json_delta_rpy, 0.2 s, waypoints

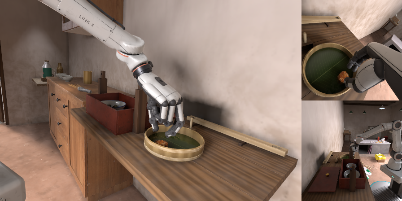R 503 -353 84, 5 2 -100, 2 -100 -2, 31, tips 22 40 176, 34 92 178, 9 92 178, -14 58 93, -31 56 85. Base. Camera -16 -585 307, 85 47 -22, 50 -86 8

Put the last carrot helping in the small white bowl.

{"arm": {"position": {"x": 0.4, "y": -0.1, "z": -1.1}, "grip": 0.24, "thumb": {"thumb_x": -0.5, "thumb_y": -1.5, "thumb_z": 0.0}, "index": {"index_x": 0.0, "index_y": 2.0, "index_z": 0.0}, "middle": {"middle_x": 0.0, "middle_y": 2.0, "middle_z": 0.0}, "little": {"little_x": 0.3, "little_y": 0.0, "little_z": 0.1}}, "base": {"forward": -0.1, "left": -0.1, "turn_left": 0.0}}
